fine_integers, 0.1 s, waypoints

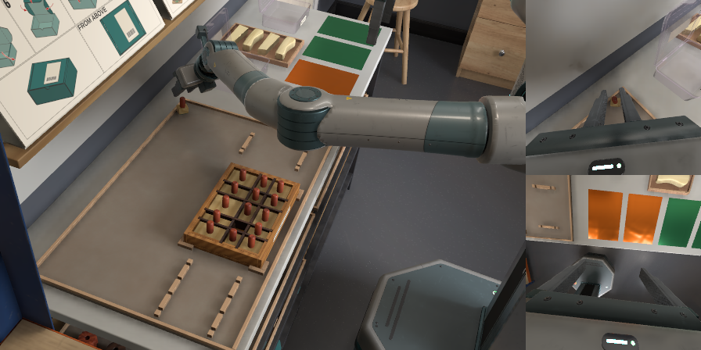R 482 -203 261, 0 0 -100, 0 -100 0, 128. L 907 72 84, 59 -34 -73, -51 -86 0, 29. Base. Camera 251 1202 953, 25 -70 -66, -91 -40 8
48214,-20344,26061,31415,-12,-37,12800,90737,7225,8422,26646,-7259,10431,2927,0,0,0

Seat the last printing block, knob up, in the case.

48206,-20259,26126,31412,-10,-19,12800,90872,7241,8351,26635,-7252,10498,2927,1,13,-11
